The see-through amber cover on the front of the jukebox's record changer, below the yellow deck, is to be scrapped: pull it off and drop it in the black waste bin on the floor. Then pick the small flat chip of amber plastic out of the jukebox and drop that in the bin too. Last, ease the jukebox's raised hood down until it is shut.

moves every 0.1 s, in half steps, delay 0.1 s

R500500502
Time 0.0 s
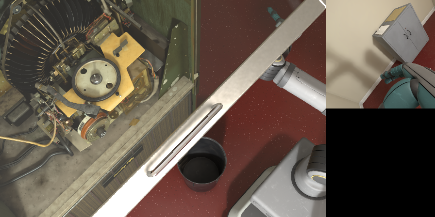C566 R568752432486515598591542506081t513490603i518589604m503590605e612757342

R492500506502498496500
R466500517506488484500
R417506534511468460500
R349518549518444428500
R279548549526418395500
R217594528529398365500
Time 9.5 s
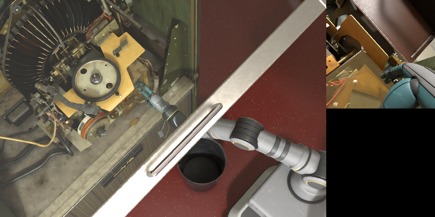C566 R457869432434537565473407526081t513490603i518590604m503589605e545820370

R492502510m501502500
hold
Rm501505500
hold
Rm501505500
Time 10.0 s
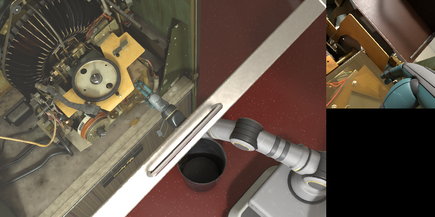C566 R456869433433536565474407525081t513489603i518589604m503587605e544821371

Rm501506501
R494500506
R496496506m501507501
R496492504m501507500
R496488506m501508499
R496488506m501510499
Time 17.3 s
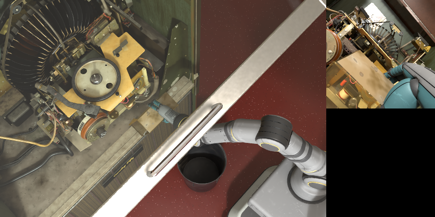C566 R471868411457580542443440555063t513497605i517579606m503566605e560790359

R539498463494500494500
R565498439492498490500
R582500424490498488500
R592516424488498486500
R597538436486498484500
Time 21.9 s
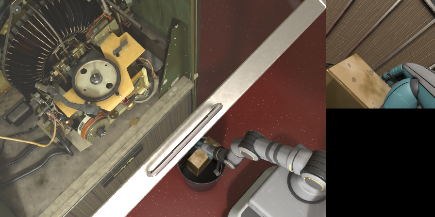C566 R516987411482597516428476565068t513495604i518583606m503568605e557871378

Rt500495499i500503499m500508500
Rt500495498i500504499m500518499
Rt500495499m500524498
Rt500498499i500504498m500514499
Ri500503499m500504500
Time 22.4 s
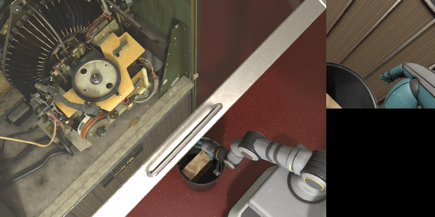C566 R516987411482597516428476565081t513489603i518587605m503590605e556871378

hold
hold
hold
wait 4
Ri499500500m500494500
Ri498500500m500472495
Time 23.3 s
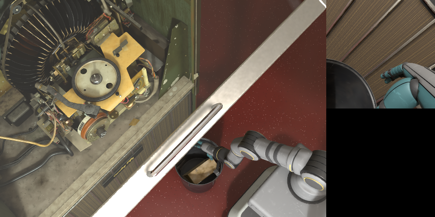C566 R516987411482597516428476565081t513489603i518589604m503590605e556871378

Ri496500500m501453477
Ri496500500m502457464
Rm502476467
Rm501492481
hold
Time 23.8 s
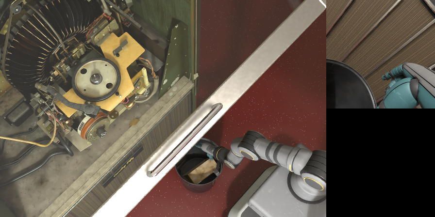C566 R516987411482597516428476565062t513489603i513589604m505538573e556871378

Rm500499495
Rt500504501i500499500m500500496
R498480502t500510500i500493501
R494454506t500514495i500488494
R488418508498502502500t500515488i500490490
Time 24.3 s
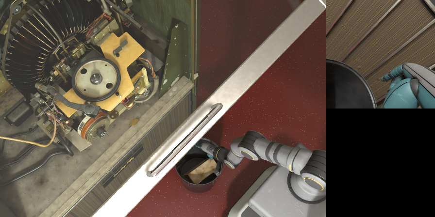C566 R516986411482597516428476565055t513493604i513584606m505537563e556870378

R484392510t500511488i500493488
R474376507492508508500t500503493i500498492
R464374501486512514500t500502496i500497494
R454384491480520520500t500503500i500496500
R450398485477524527500t499500500i499500500
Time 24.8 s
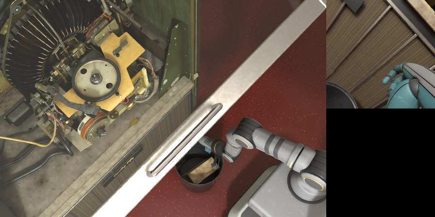C566 R512965412479597514431475568033t513509592i513571593m505537562e550849383

R448412481473526529500t499503500i500497499
R446418479473526531500t500510499i501489496m500500498
R446420479473526529500t501518496i503482493m500500497
R445420477473526529500t500498499i500501499m500500501
R446420479473526529500t500491500i499510502m500500502
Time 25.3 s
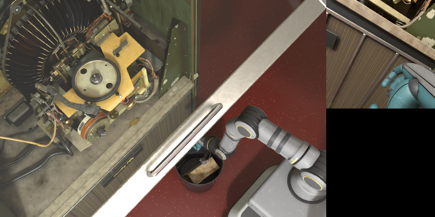C566 R501947409463593503448477582022t513515591i514562591m505537561e551833386

R448422479473526531500i498512503
R447422477473526531500
R447422477475526531500
R445422477475526531500
R445422477475526529500
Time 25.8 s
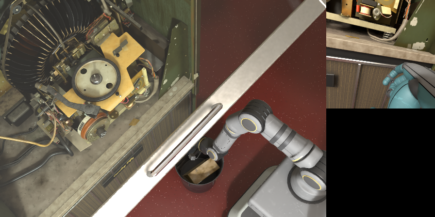C566 R488929403442581494471486595030t513510591i513569592m505537563e554823386

R444424479473526529500
R440424483473526529500
R426430500475524529500
R412442520477522527500
R401462548482516520500
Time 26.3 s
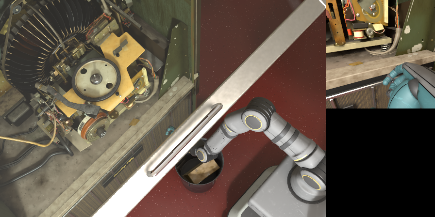C566 R475913399425566492491501600030t513510591i513569592m505537563e555817385

R400486572
R410502578496504504500
R424510572
R449508551
hold
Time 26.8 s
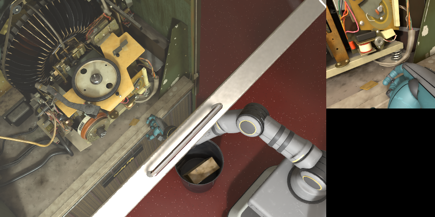C566 R455909412419559493498509600030t513510591i513569592m505537563e551826383

hold
hold
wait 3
R502500502
R502502502
hold
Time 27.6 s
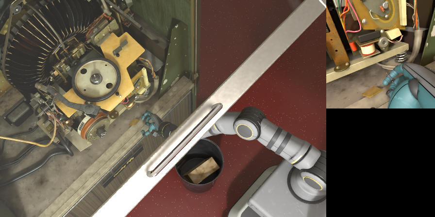C566 R452909415419559493498508600030t513510591i513569592m505537563e549830383

hold
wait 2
R502496500
Re504502504
Re506504504
Re508508504
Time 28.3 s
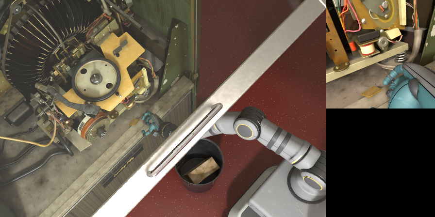C566 R452910415419559493498508600030t513510591i513569592m505537563e550830383

Re508508500
Re506508500
R500500502e506508498
Re504506498
hold
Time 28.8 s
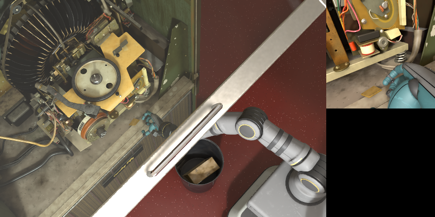C566 R452910415419559494498508600030t513510591i513569592m505537563e551831383

hold
hold
hold
R488508510500508498500
R476518519500516496500
R465524525500522494500
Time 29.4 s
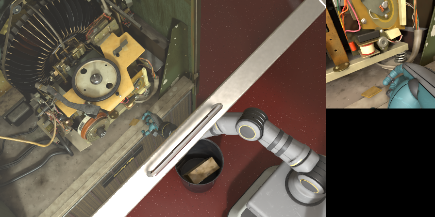C566 R452910415419559494499508600030t513510591i513569592m505537563e551832383

R463526527500524492500
R461526527500524492500
R465526527498524492500
R474526519
R488524512500510498500
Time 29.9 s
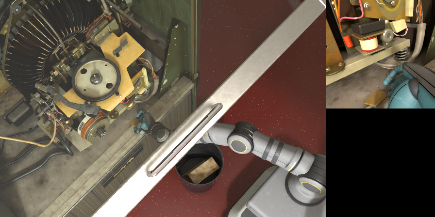C566 R444916421423563507515508598030t513510591i513569592m505537563e544848376

R496518508
R500514504
R500512502
R500514500
hold
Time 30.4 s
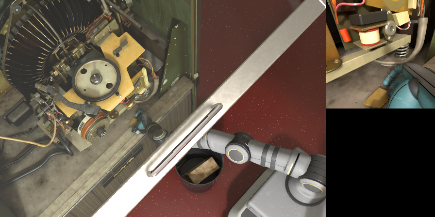C566 R442919423424564510520508598030t513510591i513569592m505536562e543858372

hold
hold
Rt500502500i500497500
Rt501505500i501495500
Ri501495500
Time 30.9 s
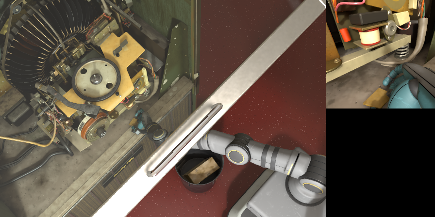C566 R442919423424564511520507598029t513511591i513567592m505536561e543859371

Rt501505500i501495500
Ri500495500
Ri500495500
Rt500502500i501495500
Rt500502500i501495500
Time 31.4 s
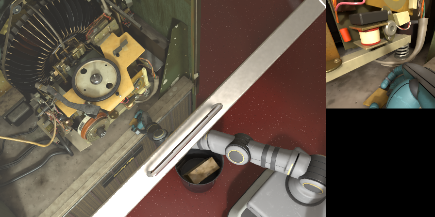C566 R442919423424564511520507598019t514517591i514559592m505536561e543859371

Rt500498500i501495500
Rt500501499i500499499
Rt500504498i500497498m500501500
Rt500506498m500500498
Rt500504499m500500498
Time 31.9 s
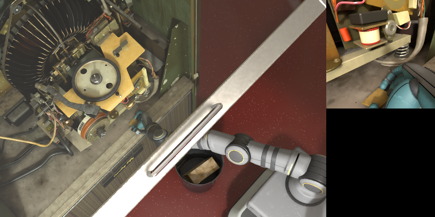C566 R442919423424564511520507598018t514516591i514557591m505537560e543859371

Rm500500498
Rm500500498
Rt499504498m501500498
hold
Rm501500498
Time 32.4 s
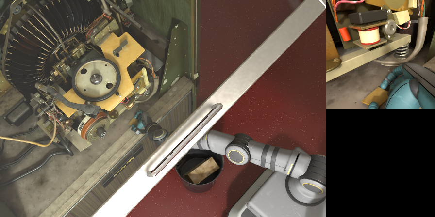C566 R442919423424564511520507598018t515517592i514558591m505538557e543860371

hold
R500506496
R500498496
R502490494
R502484494
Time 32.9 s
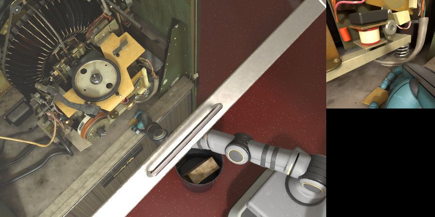C566 R442919423424564510520507598018t514518591i514558591m505538556e543859371

R508476494
R514470490t499501498i501497499
R522466482t499500499m500499501
R529468473
R529474473
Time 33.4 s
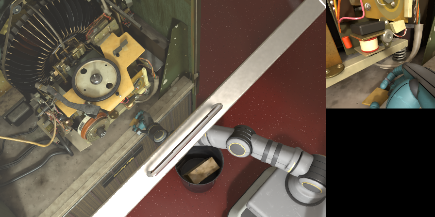C566 R444914420424564510520508598017t514518591i515558591m506537556e544849374

R522484484m500500501
hold
hold
hold
R520498482500498496500
R541498463500496494500
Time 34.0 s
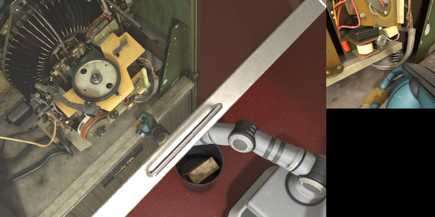C566 R447911418424564510520508598017t514517591i515557591m506537557e545840376

R567494438500492490500
R582494422502490486500
R594496412502490484500
R600502412502490482500t500503499i500497500
R604518426502488482500i500496499
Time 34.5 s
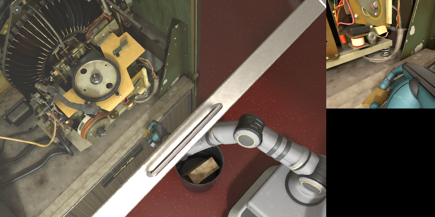C566 R460911405428569507515506599017t514517591i515557591m506537557e549825375

R605536444502486480500t500504499m500500499
R601562472501486478500i501494498
R594580498501486476500m500500498
R584596520501486476500
R577602532501486478500
